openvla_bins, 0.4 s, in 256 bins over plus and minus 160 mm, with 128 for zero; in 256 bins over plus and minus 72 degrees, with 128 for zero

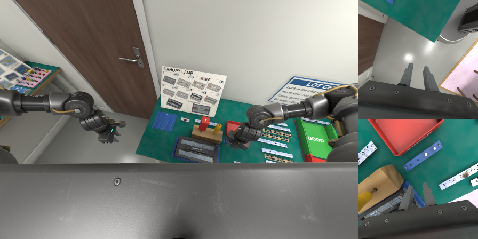R 306 153 707, 0 48 88, 82 50 -27, 24. L -351 103 674, 0 48 88, 1 88 -48, 27. Base. Camera 782, 0 -48 -88

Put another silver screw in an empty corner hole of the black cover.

153 118 136 128 154 176 56 128 128 128 128 128 128 63 128 128 128
